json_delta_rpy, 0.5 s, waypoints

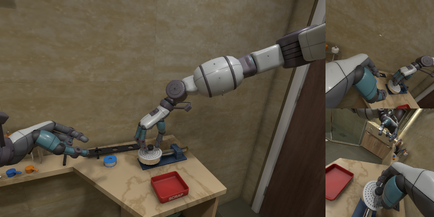R 621 -176 89, -1 -1 -100, 22 98 -1, 32, tips 21 31 153, 34 84 155, 9 84 155. L 577 92 194, -14 -86 -49, -98 18 -4, 29, tips 21 -24 153, 22 -92 154, 8 -54 93. Base. Camera 98 157 476, 76 -56 -33, -57 -82 6

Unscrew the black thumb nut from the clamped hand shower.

{"right": {"position": {"x": -2.9, "y": 1.9, "z": 1.0}, "rotation": {"roll": 0.5, "pitch": -0.6, "yaw": -32.4}, "grip": 0.28, "thumb": {"thumb_x": 0.1, "thumb_y": 0.1, "thumb_z": 0.0}, "index": {"index_x": 0.0, "index_y": -0.1, "index_z": 0.0}, "middle": {"middle_x": 0.0, "middle_y": -0.1, "middle_z": 0.0}}, "left": {"position": {"x": 0.0, "y": 0.3, "z": -0.1}, "thumb": {"thumb_x": -0.2, "thumb_y": 0.5, "thumb_z": -0.1}, "index": {"index_x": 0.1, "index_y": 0.7, "index_z": 0.4}, "middle": {"middle_x": -0.1, "middle_y": 0.0, "middle_z": 0.1}}, "base": {"forward": -0.1, "left": 0.0, "turn_left": 0.0}}
